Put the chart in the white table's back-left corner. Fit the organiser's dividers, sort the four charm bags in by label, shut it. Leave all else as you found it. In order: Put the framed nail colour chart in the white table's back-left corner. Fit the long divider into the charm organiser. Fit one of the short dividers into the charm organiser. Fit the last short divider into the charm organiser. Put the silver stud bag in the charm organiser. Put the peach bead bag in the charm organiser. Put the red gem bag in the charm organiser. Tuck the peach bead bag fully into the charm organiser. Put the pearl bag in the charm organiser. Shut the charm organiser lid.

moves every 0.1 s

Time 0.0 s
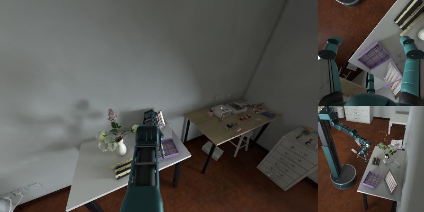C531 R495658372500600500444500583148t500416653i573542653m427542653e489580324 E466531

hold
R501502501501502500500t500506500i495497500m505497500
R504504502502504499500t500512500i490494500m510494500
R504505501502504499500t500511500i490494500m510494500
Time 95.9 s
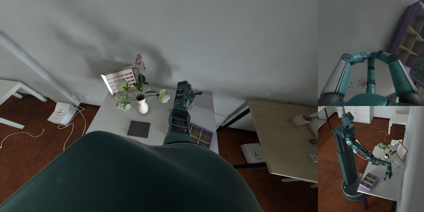C558 R561686362523589461448477418002t500490651i507504650m491505651e524617307 E538558

R515480498506504498500
R523469496509506497500
R528461495511508497500
R531457493513508496500
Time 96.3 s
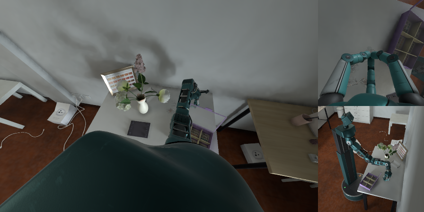C558 R570674362523593470441489420002t500490651i506504650m491505651e527623301 E538558

R530456491515508496500
R528455488516508495500
R527455485517508495500
R525456481517507495500
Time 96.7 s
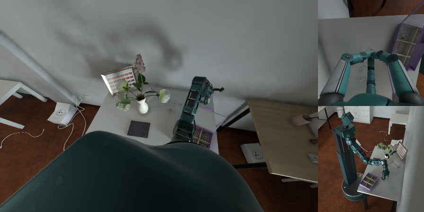C558 R582655358527596490432511427002t500490651i506504650m491505651e531627294 E538558

R522456477516507495500
R518458471516508495500
R513463464515509496500
R506470458513509498500
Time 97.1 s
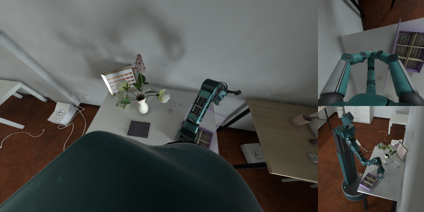C558 R590638346533594510426532441001t500490651i507504650m492505651e533632286 E538558

R500478453511510499500
R495492450509511501500
R491505449506511504500t500498502i503502502m498501502
R489519453503511507500t500500501i499500500m501499500
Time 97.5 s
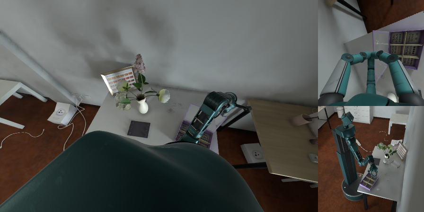C558 R589633326534592519418539457002t500490651i507504651m492505651e531639275 E538558

R489530457501511508500t500502499i497498499m503498498
R490537462499511509500t500499500i502501501m499501500
R491541466498510510500m498501501
R491543469497509510500
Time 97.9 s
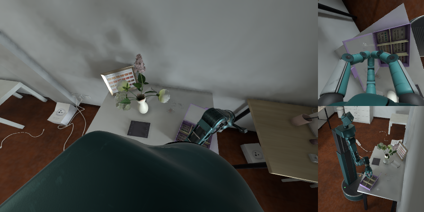C558 R584647310524596515409528471004t500489652i508505652m491505651e524644261 E538558

R491544470496509510500
R491544471495509510500
R491545472495509511500
R491543473495509510500
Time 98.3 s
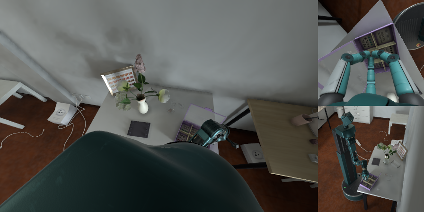C558 R580666297511599506402512482006t500489652i509505652m490506652e517647252 E538558

R491541475496508509500
R493533480496507507500
R495523486497505505500
R497512493
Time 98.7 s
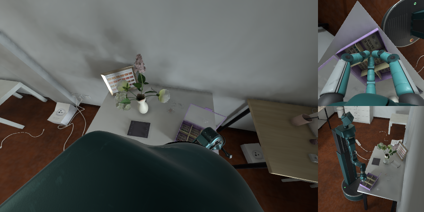C558 R577680288501600500400501491006t500489652i509505652m490506652e513647247 E538558

hold
R500500500
hold
R499500501500501500500t500497500i503502500m497502500
R494500509501503501500t500491500i508505500m492505500
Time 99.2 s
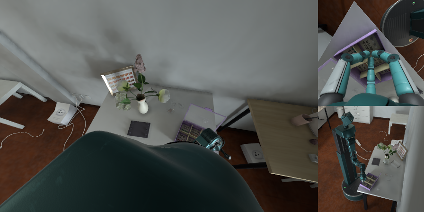C558 R577681288500600500400500492007t500488652i510506652m490506652e512647246 E538558

R487500518502506501500t500489500i510506500m490506500
R479500528503510501500
R472500536503513501500
R468500542504514501500
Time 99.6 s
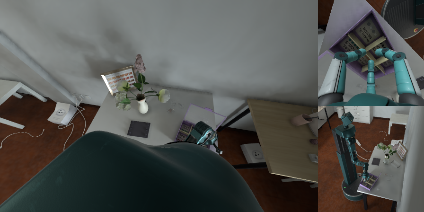C558 R568681298499600504400499505028t500477652i519511652m481511652e513647249 E538558

R466500543505515501500
R465501543506516500500
R464502542506516498500
R465503539506515497500
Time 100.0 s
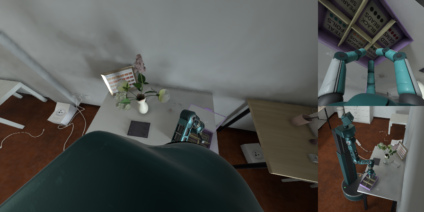C558 R554682316502599511404499527029t500477652i520511652m480512652e514646256 E538558

R468503535506513497500
R475504527506510498500
R482504519505507499500
R491502509503504499500
